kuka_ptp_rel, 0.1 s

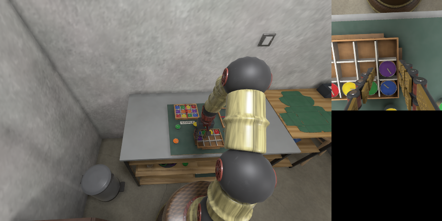R joints 27 17 37 102 0 24 -12, 455 -217 59, -1 1 -100, 27 96 0, 46. Torso joints 236. Base. Camera 51 164 943, 60 -20 -77, -31 -95 0

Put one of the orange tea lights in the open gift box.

PTP_REL {A1 2.18, A2 0.10, A3 -0.35, A4 -0.46, A5 -0.02, A6 0.73, A7 -2.16}
GRIP(52.5)
